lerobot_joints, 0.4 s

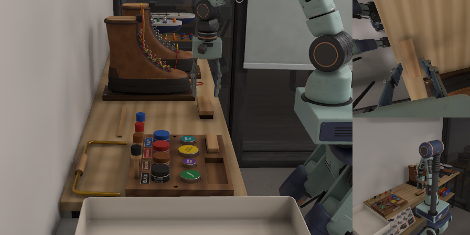R joints 36 23 0 117 0 40 54, 376 -248 78, 0 0 -100, 100 1 0, 61. Torso joints 330. Base. Camera 512 1558 687, -2 -93 -37, -100 2 1
{"j1.pos": 35.9, "j2.pos": 23.1, "j3.pos": 0.3, "j4.pos": 116.6, "j5.pos": 0.0, "j6.pos": 40.2, "j7.pos": 53.9, "grip.pos": 45, "t1.pos": 330.0, "forward.pos": 0.0, "left.pos": 0.0, "turn_left.pos": 0.0}

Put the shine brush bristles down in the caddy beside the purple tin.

{"j1.pos": 35.8, "j2.pos": 27.0, "j3.pos": 0.2, "j4.pos": 117.7, "j5.pos": 0.1, "j6.pos": 35.2, "j7.pos": 53.2, "grip.pos": 45, "t1.pos": 330.1, "forward.pos": 0.0, "left.pos": -0.1, "turn_left.pos": 0.0}
